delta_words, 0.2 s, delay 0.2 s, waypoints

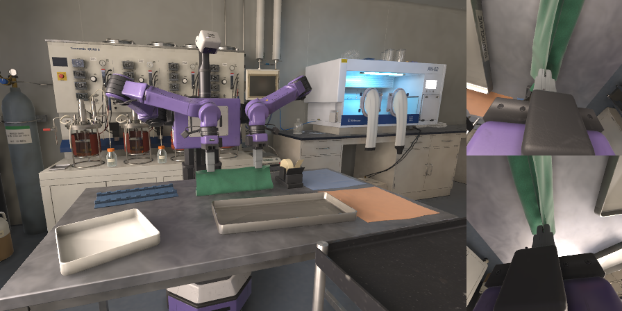R -85 237 918, 3 99 -11, 29 -12 -95, 2. L 97 236 970, 3 99 -11, -28 11 95, 2. Base. Camera 330, 0 20 98, 100 0 0

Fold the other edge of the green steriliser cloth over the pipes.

R left 3 down 7 away 15 tipaway 2 tipleft 1 close 2 L left 2 down 7 away 11 tipaway 1 close 2 B500500500
